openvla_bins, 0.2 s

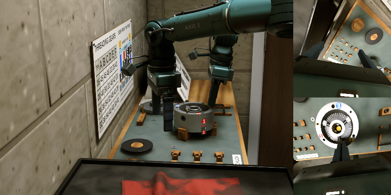R 203 13 1248, -15 94 31, 6 -30 95, 4. L 38 49 982, 3 95 30, -20 -29 94, 108. Base. Camera 505, -3 -95 -30

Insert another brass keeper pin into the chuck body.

128 129 128 128 128 128 0 128 128 128 128 128 128 251 128 128 128
